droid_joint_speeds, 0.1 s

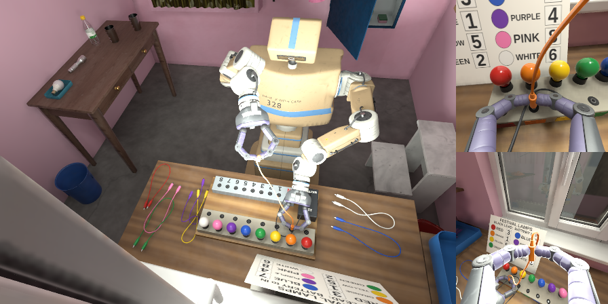R joints 144 -10 -113 24 -53 24 -144, 654 -39 451, 86 32 -40, 35 -94 0, 5, tips 0 -11 130, 0 11 131. L joints 109 5 -110 73 -47 -36 -122, 680 82 73, 86 -6 -50, -7 -100 -1, 5, tips 0 12 129, 0 -9 130. Torso joints 307. Base. Camera 1065 36 1048, -56 -22 -80, -23 97 -10

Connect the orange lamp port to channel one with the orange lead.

[0.00, 0.00, -0.01, -0.01, 0.01, 0.01, 0.00, 1.00, 0.000, 0.000, 0.000, 0.000, 0.000, 0.000, -0.04, 0.00, -0.03, 0.02, 0.05, -0.04, 0.00, 1.00, 0.000, 0.000, 0.000, 0.000, 0.000, 0.000, 0.000, 0.000, 0.000, 0.00]
